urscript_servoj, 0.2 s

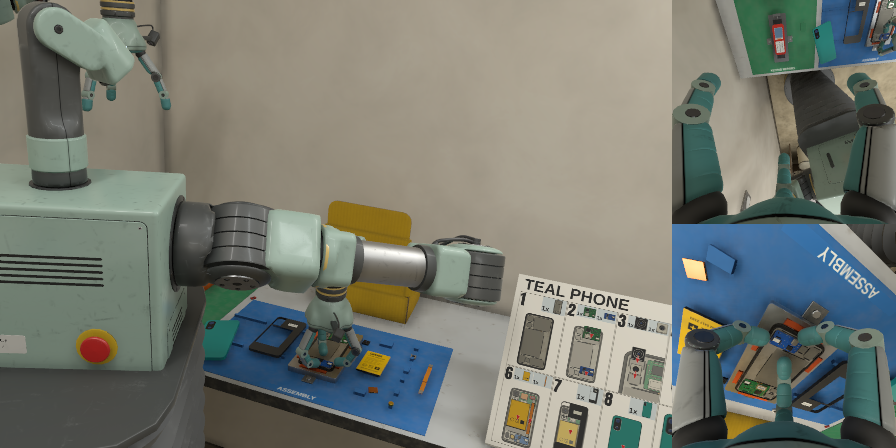R joints 47 78 -67 131 -139 97 136, 318 -369 22, 1 0 -100, 39 92 0, 35, tips 0 -26 132, 22 13 133, -22 13 133. L joints 135 11 -99 65 -101 137 -85, 466 46 494, 0 0 -100, 0 -100 0, 142, tips 0 82 147, 71 -41 147, -71 -41 147. Torso joints 355. Base. Camera -669 -278 666, 94 -9 -33, -7 -100 7
servoj([0.8136, 1.3556, -1.1656, 2.2784, -2.4282, 1.6884, 2.3817]) # right
rq_move(192) # right
set_thumb([0.000, -0.026, 0.132]) # right
set_index([0.022, 0.013, 0.133]) # right
set_middle([-0.022, 0.013, 0.133]) # right
servoj([2.3507, 0.1846, -1.7311, 1.1381, -1.7703, 2.3982, -1.4753]) # left
rq_move(0) # left
set_thumb([0.000, 0.082, 0.147]) # left
set_index([0.071, -0.041, 0.147]) # left
set_middle([-0.071, -0.041, 0.147]) # left
set_torso([0.355])
set_base([0.000, 0.000, 0.0000])

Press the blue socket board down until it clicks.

servoj([0.8212, 1.3579, -1.1616, 2.2816, -2.4228, 1.6990, 2.3770]) # right
rq_move(191) # right
set_index([0.022, 0.012, 0.133]) # right
set_base([0.000, 0.000, 0.0001])
